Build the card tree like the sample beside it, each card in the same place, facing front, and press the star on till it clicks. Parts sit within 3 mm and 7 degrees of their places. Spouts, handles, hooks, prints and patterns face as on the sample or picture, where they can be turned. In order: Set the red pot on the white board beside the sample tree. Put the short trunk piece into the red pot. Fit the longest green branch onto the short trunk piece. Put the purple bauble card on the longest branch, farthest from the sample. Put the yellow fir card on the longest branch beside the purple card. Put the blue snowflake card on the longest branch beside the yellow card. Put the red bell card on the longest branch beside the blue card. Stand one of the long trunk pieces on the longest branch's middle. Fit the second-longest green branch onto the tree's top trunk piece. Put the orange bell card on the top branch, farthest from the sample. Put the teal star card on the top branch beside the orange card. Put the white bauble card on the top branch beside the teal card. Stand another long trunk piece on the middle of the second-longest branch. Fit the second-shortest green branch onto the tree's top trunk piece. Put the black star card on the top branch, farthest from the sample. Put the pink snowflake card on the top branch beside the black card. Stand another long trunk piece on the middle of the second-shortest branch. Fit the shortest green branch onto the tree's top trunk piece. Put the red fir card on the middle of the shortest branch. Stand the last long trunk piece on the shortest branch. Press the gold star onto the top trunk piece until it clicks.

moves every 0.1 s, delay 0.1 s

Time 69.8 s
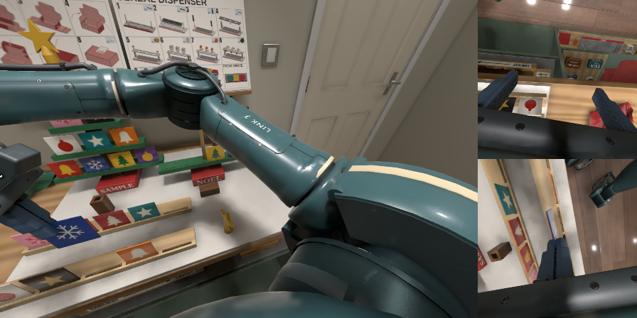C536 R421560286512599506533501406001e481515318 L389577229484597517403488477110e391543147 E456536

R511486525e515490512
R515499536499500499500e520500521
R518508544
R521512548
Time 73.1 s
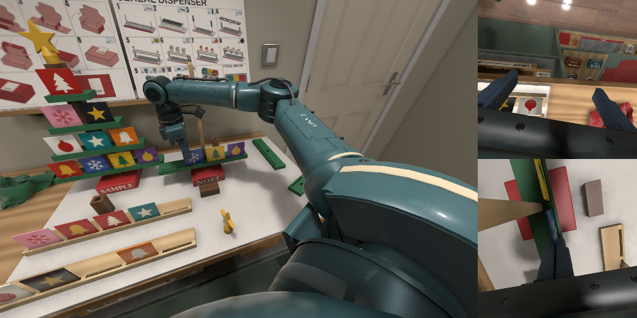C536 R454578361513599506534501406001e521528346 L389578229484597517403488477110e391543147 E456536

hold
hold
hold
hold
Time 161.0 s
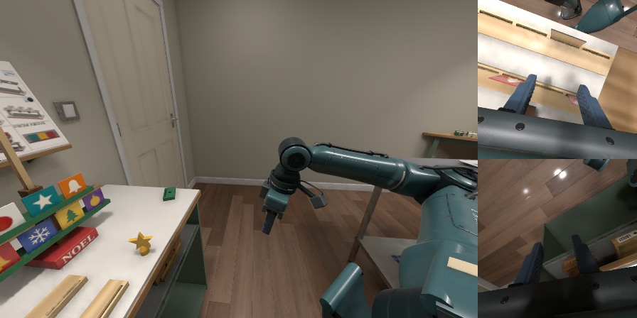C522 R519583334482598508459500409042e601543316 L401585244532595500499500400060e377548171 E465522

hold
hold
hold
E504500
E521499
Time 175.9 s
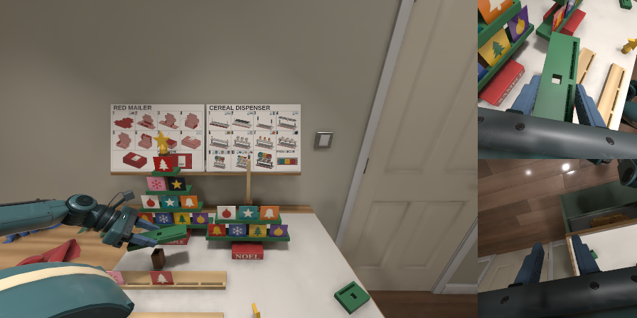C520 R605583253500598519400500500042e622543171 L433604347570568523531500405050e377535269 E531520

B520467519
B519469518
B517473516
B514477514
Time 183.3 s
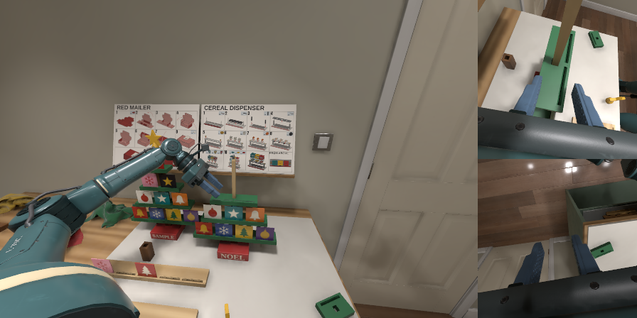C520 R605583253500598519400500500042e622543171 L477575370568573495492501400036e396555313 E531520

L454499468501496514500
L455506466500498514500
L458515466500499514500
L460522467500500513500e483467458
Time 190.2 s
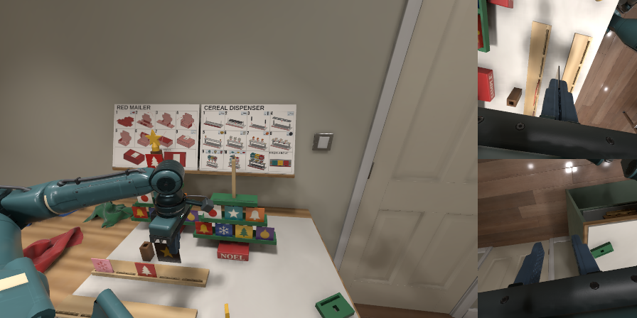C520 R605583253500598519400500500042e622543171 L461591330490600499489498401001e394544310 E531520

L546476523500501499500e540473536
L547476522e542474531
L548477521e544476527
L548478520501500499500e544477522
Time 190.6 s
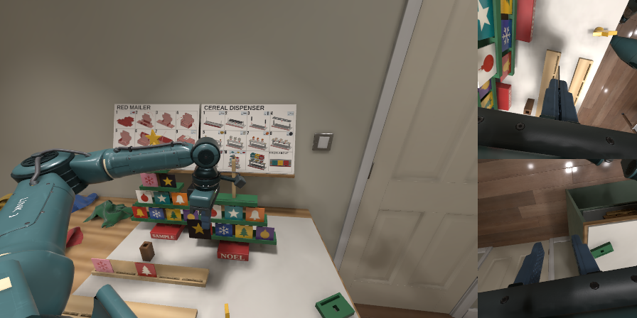C520 R605583253500598519400500500042e622543171 L480581340490600499488498401001e412533324 E531520

L548479520
L547480522
L545481525
L539483530
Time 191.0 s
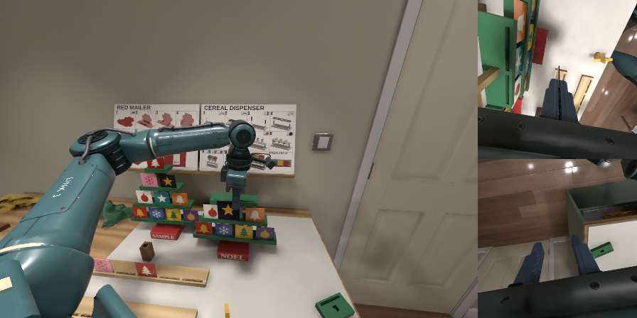C520 R605583253500598519400500500042e622543171 L500572350491600500488499401001e433525331 E531520

L529487534
L515493537501499499500
L505499536
L500501524501499500500
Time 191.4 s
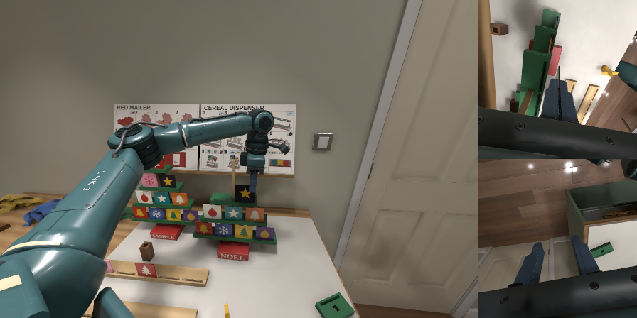C520 R605583253500598519400500500042e622543171 L509569364491600501489500401001e445525334 E531520

L499501509
hold
hold
hold
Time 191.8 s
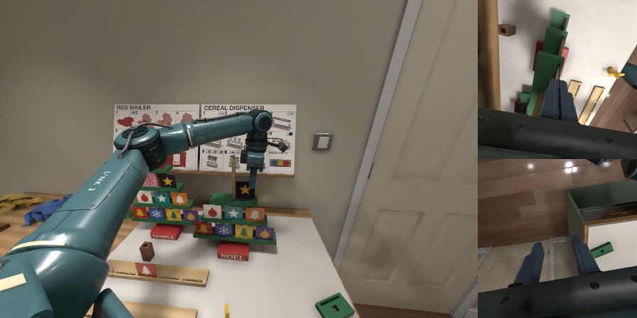C520 R605583253500598519400500500042e622543171 L509569366491600501490500401001e446525334 E531520

hold
L500503501499501501500
L499506501499501502500
L499508501499501502500
L500508500e501500500
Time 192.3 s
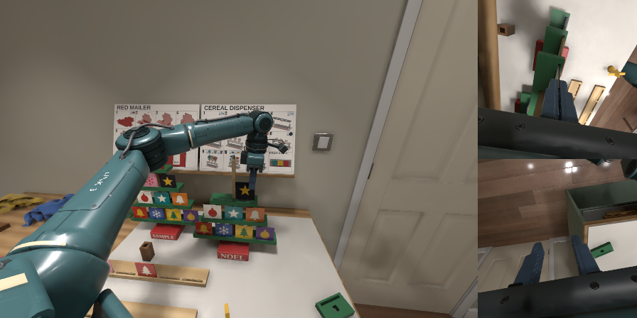C520 R605583253500598519400500500042e622543171 L508571367489599500489499401001e447526334 E531520

L500509500
L500508500
hold
L500502500
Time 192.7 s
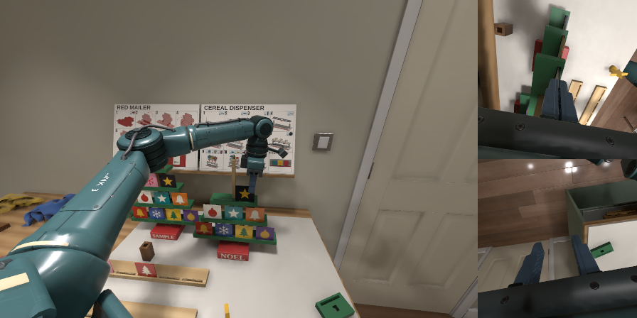C520 R605583253500598519400500500042e622543171 L508574367489599500488499401001e447526334 E531520

hold
hold
L500500500500500500517
hold
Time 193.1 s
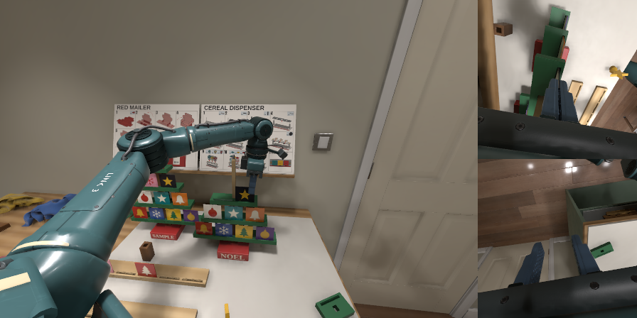C520 R605583253500598519400500500042e622543171 L508574367489599500488499401006e447526334 E531520

hold
hold
L500498500
L500487500
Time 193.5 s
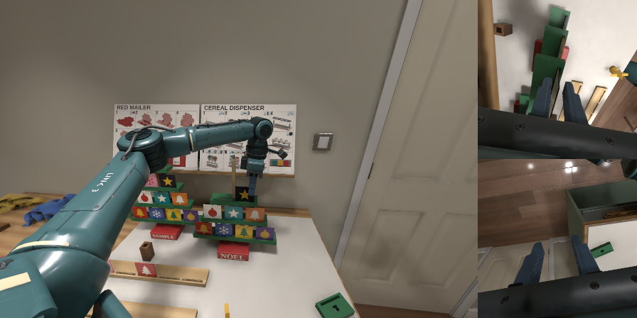C520 R605583253500598519400500500042e622543171 L508574367489599500488499401018e447526334 E531520

L500475500500500500506
L498467498500502499500
L495467494500504498500
L488469485500506497500e482486493
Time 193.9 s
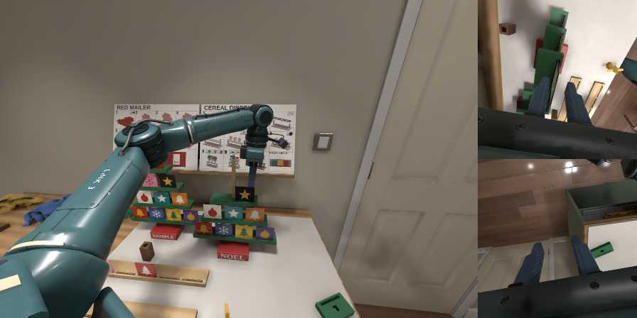C520 R605583253500598519400500500042e622543171 L507562366491600500486499401024e447522333 E531520

L480473475499508496500e468482488
L472478471499509495500e459488487
L468483472499509495500
L470492476499507495500
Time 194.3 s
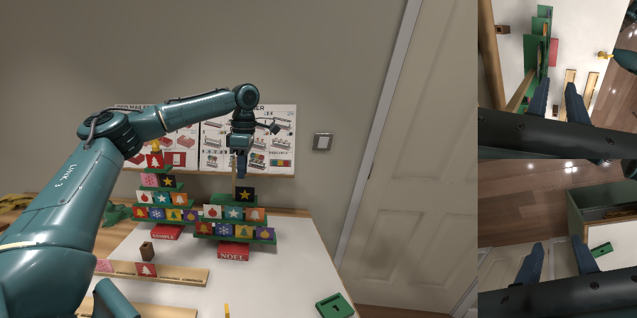C520 R605583253500598519400500500042e623543171 L497552355498600500473499404024e431518328 E531520

L475500481499506496500
L485503489
hold
hold
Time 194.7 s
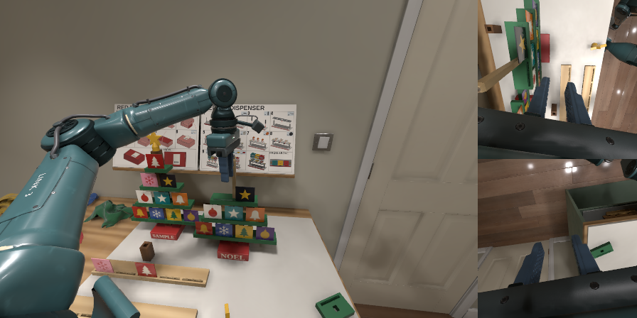C520 R605583253500598519400500500042e623543171 L490552349501600499468500405024e422521326 E531520

hold
B500500501
B500500508
B500500522
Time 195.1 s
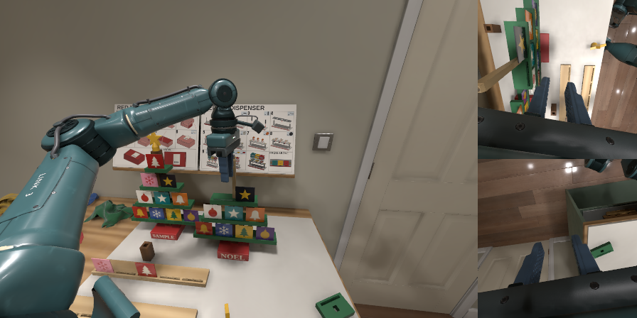C520 R605583253500598519400500500042e622543171 L490552349501600499468499405024e422521326 E531520

B500500539
B500500553
B500500563
B500500568
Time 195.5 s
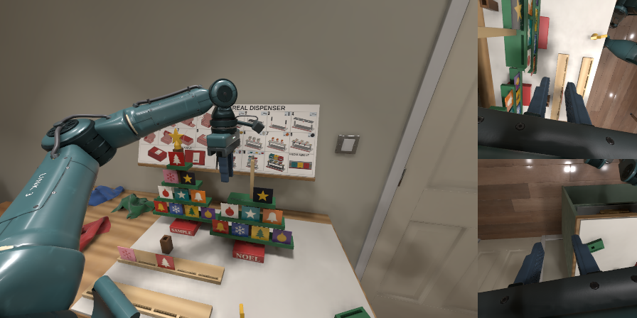C520 R605583253500598519400500500042e622543171 L490552349501600499468499405024e422521326 E531520

B500500570
B500500569
B500501563
B500501553
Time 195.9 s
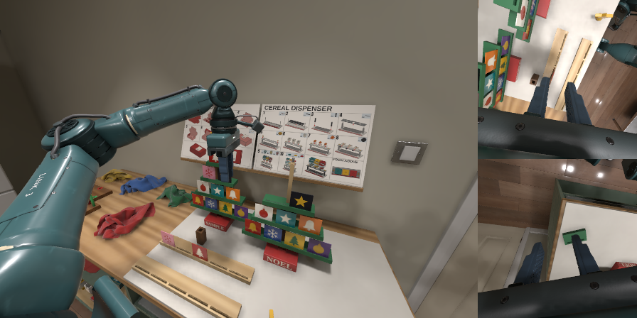C520 R605583253500598519400500500042e623543171 L490552349501600499468499405024e422521326 E531520

B500500539
B500499524
hold
hold
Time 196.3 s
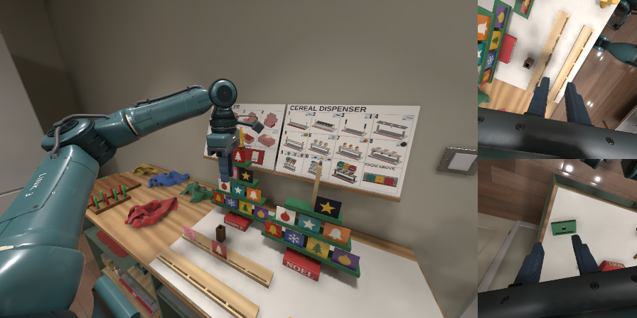C520 R605583253500598519400500500042e623543171 L490552349501600499468499405024e422521326 E531520

hold
hold
L494509504500501500500
L487519509500502499500
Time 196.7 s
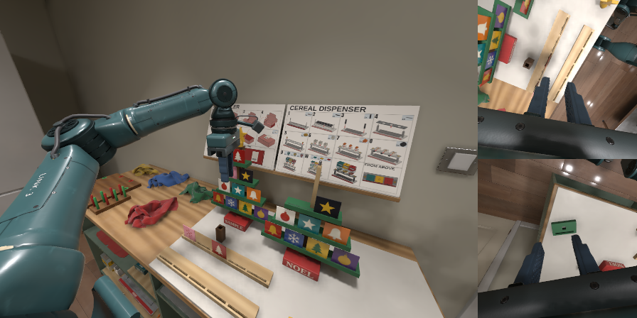C520 R605583253500598519400500500042e622543171 L489553350501600499468499405024e421521326 E531520

L479530515500502498500
L475535518500503498500
L473538519499503498500
L473539519499503498500
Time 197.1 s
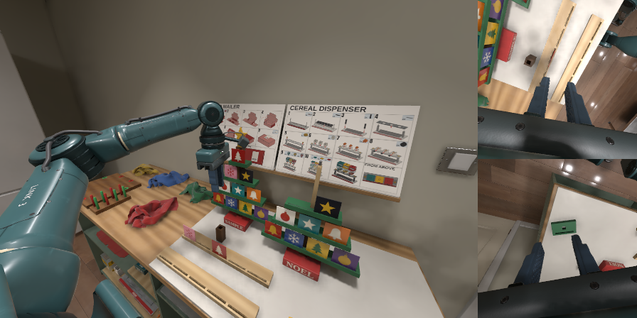C520 R605583253500598519400500500042e622543171 L480568357504600498464499407024e413530324 E531520

L473539519500503499500
L473539519500503499500
L474539519500503498500
L474538519500504498500e487512492
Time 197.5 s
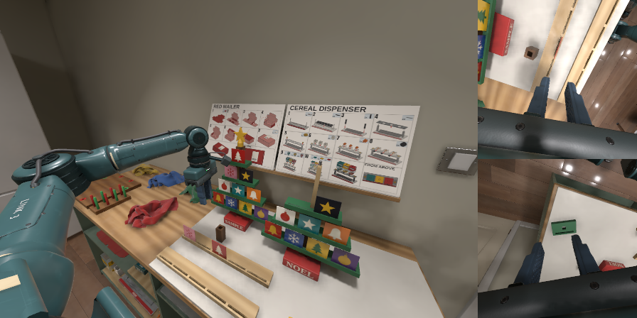C520 R605583253500598519400500500042e622543171 L468585364507600496459499409024e405539321 E531520

L473539519500504499500e490509493
L473539519500503499500
L473539519499503498500
L473538519499503498500
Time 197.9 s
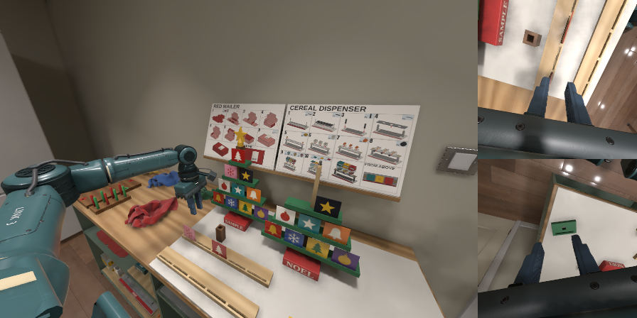C520 R605583253500598519400500500042e622543171 L457601372509599495455499411024e402543319 E531520

L473539519500503498500
L474538518500503499500
L477534516500503499500
L482527513500503499500
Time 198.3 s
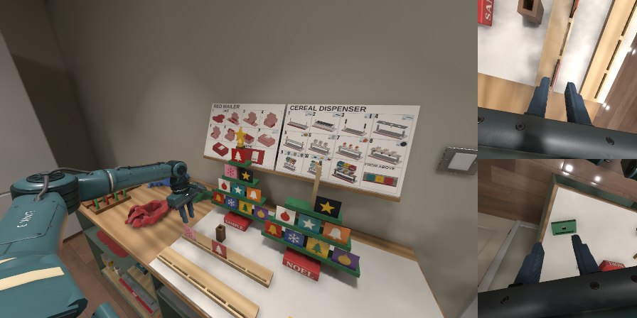C520 R605583253500598519400500500042e623543171 L446617380511599493451500413024e403547319 E531520

L489515507
hold
hold
hold
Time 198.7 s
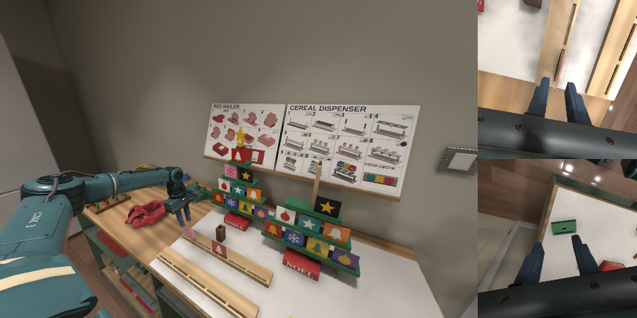C520 R605583253500598519400500500042e622543171 L443621381512599493449500414024e404548320 E531520

hold
hold
L499512501499501500500
L498523501498501501500
L499524501498501501500
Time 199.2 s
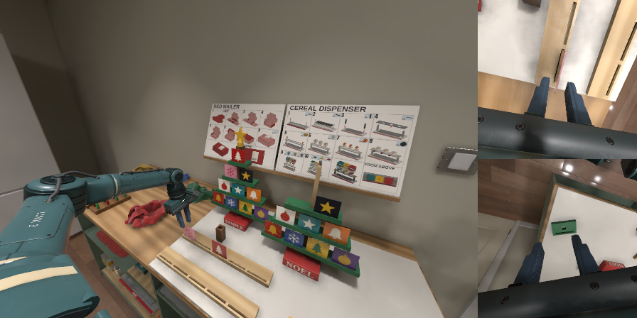C520 R605583253500598519400500500042e622543171 L442626382511599492449499414024e405549321 E531520

L500517500e505500504
L500509500
hold
hold
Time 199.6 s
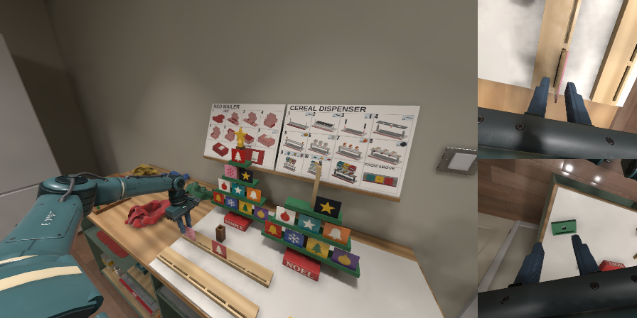C520 R605583253500598519400500500042e622543171 L442630382511599491448498415024e407549323 E531520

L500500500500500500476
hold
hold
hold
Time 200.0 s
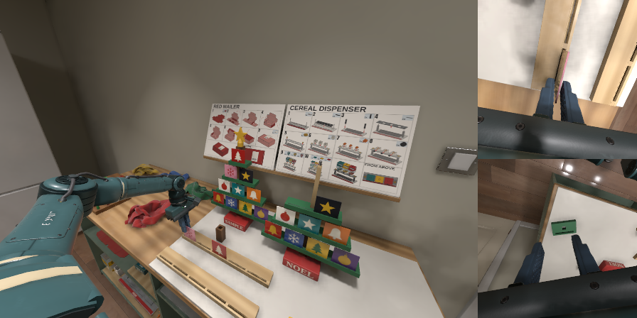C520 R605583253500598519400500500042e622543171 L442630382511599491448498415002e407549323 E531520

hold
hold
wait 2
L500490500
L502479500
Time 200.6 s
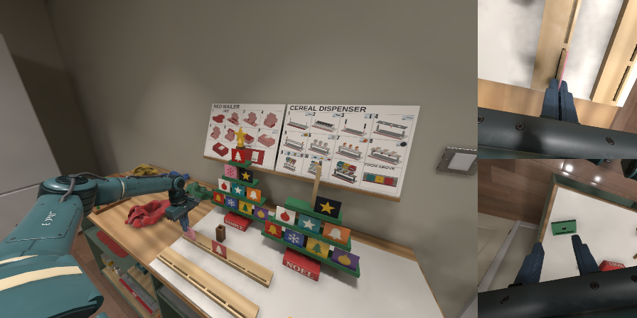C520 R605583253500598519400500500042e622543171 L442629382511599491448498415001e407549322 E531520

L511472498
L523469496
L534467494
L541467493500500499500
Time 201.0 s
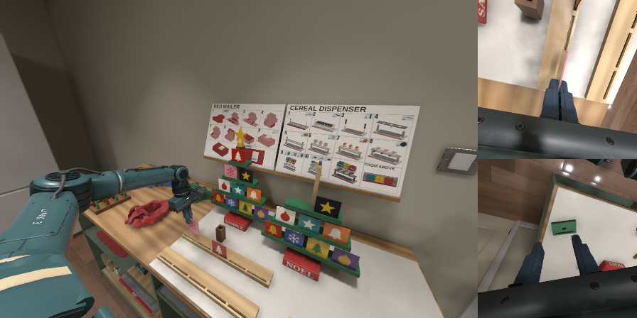C520 R605583253500598519400500500042e623543171 L451616380511599491448498415001e407546322 E531520

L544468492
L544468491
L544468490e518485510
L545468489
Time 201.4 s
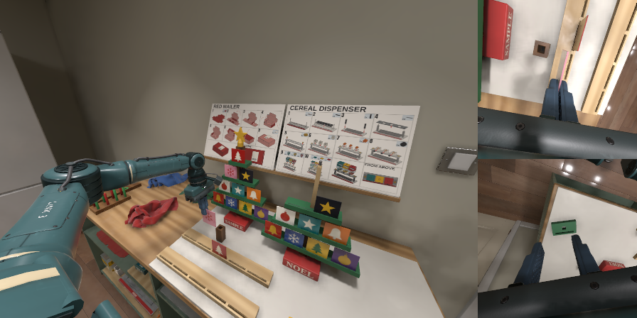C520 R605583253500598519400500500042e623543171 L470602377511599491448498415001e413541326 E531520

L544468487
L543469486
L543468486500500499500
L544468486e527483508
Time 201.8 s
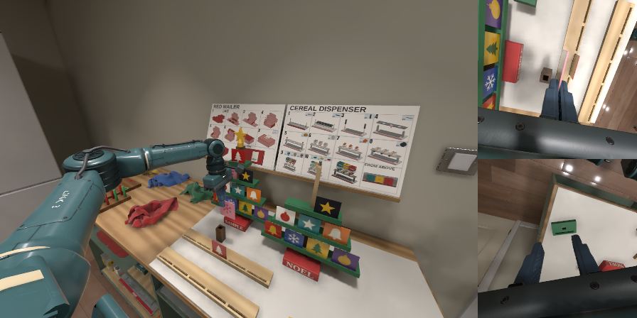C520 R605583253500598519400500500042e623543171 L488589371511599492448499414001e422535330 E531520

L544469486e529482507
L544470486e531483506
L545471487e535483505
L546472488
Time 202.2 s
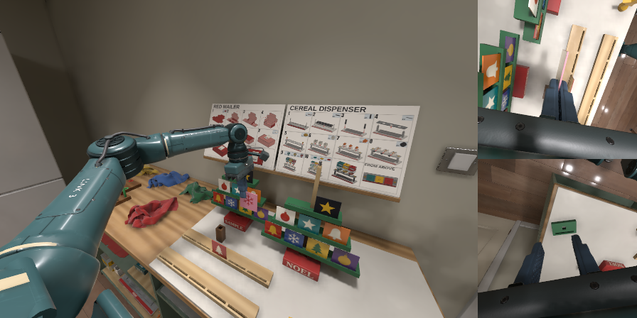C520 R605583253500598519400500500042e622544171 L505577367511599492448499414001e432530332 E531520

L548475489
L549478490
L551487493
L553495496500500499500
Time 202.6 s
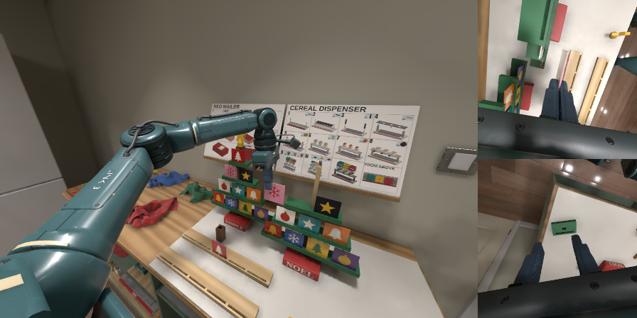C520 R605583253500598519400500500042e623543171 L528566362511599492448499414001e455523333 E531520

L547505499
L537509501e538503494
L521507501
L508503501
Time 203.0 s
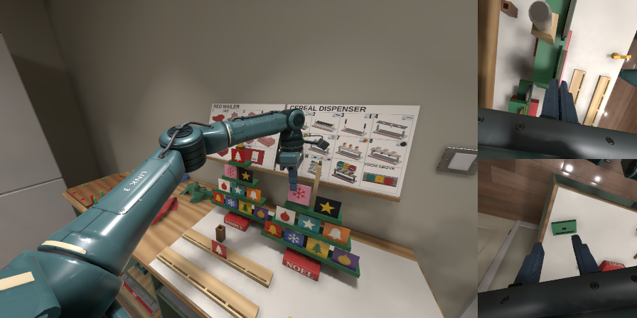C520 R605583253500598519400500500042e622543171 L544569362512599493448500414001e472524331 E531520

hold
hold
hold
L499503500
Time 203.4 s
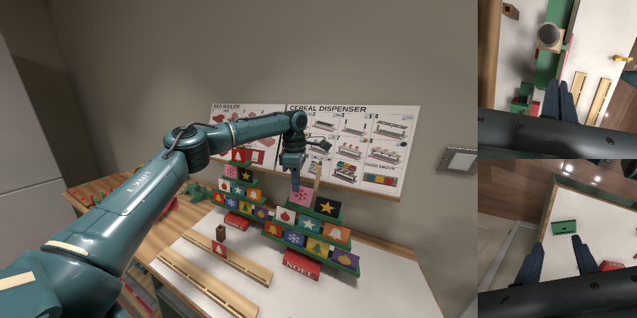C520 R605583253500598519400500500042e622543171 L544569362512599493448500414001e472524331 E531520

L498506501501500501500
L499507501
L500505500
L500504500
